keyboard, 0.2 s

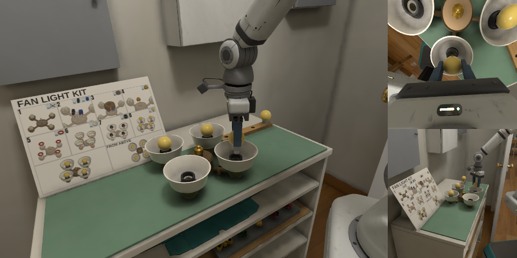R 97 293 543, -1 100 -1, 8 1 100, 43. Base. Camera 429, -3 43 90, 100 7 0

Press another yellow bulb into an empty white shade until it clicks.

> f5 x10
